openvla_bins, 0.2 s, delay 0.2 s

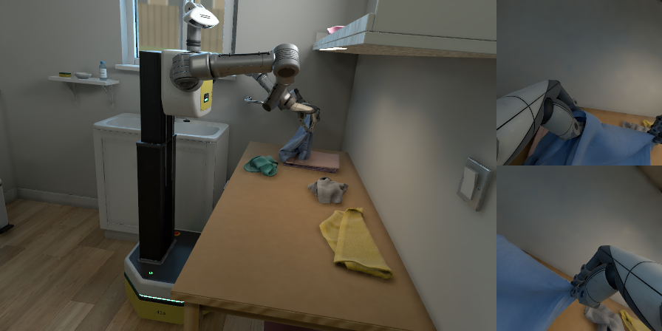R 302 -178 1645, 24 93 28, 94 -15 -30, 0, tips 17 38 133, 24 51 135, 6 51 136, -11 51 132. L 359 -247 1858, -9 78 -62, -100 -9 2, 1, tips 16 -36 135, 25 -53 135, 4 -54 136, -11 -52 131. Base. Camera 1363, 8 -94 -33

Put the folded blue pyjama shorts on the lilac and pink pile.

137 138 130 127 129 126 0 128 128 128 128 128 128 128 128 128 128 128 128 138 137 129 131 127 127 0 128 128 128 128 128 128 128 128 128 128 128 128 128 128 128
